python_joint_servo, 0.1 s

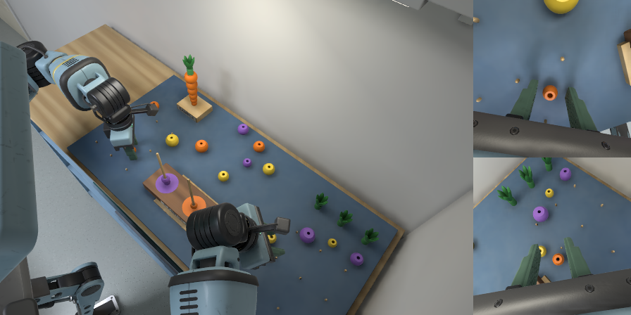R joints 138 37 -94 101 -113 85 79, 636 -198 117, 58 -14 -80, -24 -97 -1, 36. L joints 120 55 -77 122 -86 99 48, 443 237 29, 1 -1 -100, -32 -95 0, 42. Torso joints 314. Base. Camera 449 -342 774, 27 47 -84, 88 -47 3
right.servo_j([2.414, 0.654, -1.634, 1.764, -1.975, 1.481, 1.371])
right.gripper.move(0.036)
left.servo_j([2.095, 0.952, -1.341, 2.124, -1.508, 1.733, 0.843])
left.gripper.move(0.042)
torso.move(0.314)
base.move(0.000, 0.000, 0.000)

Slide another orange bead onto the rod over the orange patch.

left.servo_j([2.103, 0.981, -1.313, 2.162, -1.523, 1.705, 0.803])
